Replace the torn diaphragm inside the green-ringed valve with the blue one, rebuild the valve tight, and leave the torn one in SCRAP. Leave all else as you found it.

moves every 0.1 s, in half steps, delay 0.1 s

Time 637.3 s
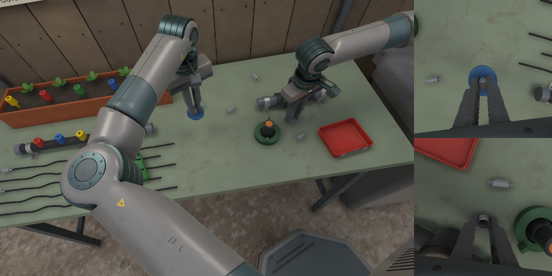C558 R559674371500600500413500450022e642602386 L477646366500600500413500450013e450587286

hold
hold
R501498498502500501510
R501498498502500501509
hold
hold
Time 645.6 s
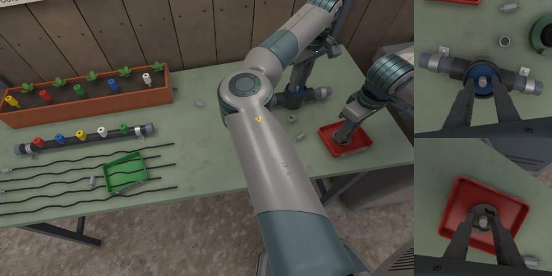C558 R595673351500600499413500450034e675602380 L563654392500600500413500450030e511589324

R499486497 L462418482
R497470496 L436426472
R496444498 L406448460
R491422500 L390468452
R472414511 L379486447
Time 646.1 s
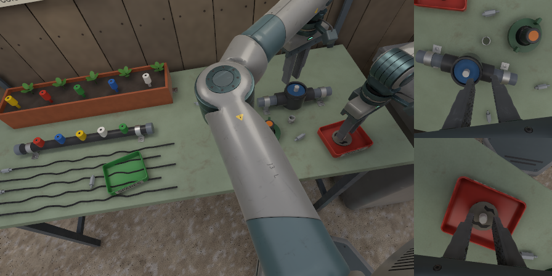C558 R595666352500600500413499450034e674598380 L549641386500600501413500450030e496582319

R451420523e456452519 L379492447
R424442539e427464523 L377498446
R403462551501500498526e410476526 L377498446
R390482558e402490524 L377500446
R385494560 L377498446
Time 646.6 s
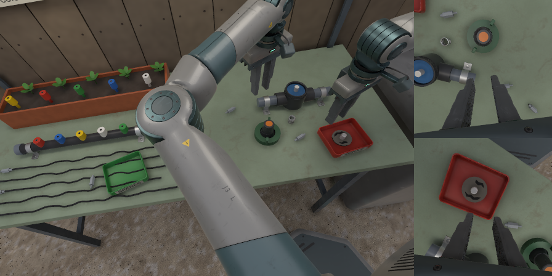C558 R579654360500600499413500450060e660591385 L523640376500600501413500450030e473583307

R390508558 L377498446
R400520552 L377498446
R421534540 L377498446
R445544527 L379498447499500502540
R471542515 L383498448499500502540
